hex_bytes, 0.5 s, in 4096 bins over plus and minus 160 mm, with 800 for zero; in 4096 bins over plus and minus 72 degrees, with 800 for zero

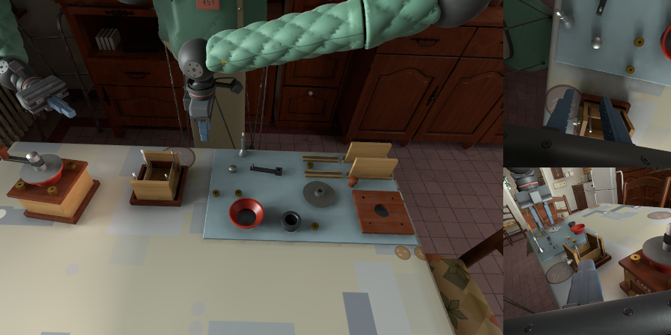R -477 532 654, 84 22 -50, -52 0 -86, 0. L -106 553 614, -1 100 0, -3 0 -100, 36. Base. Camera 716, 2 75 66, 100 -3 0

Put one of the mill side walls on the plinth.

800800800800800800FFBE12746871800800800AC4800800800
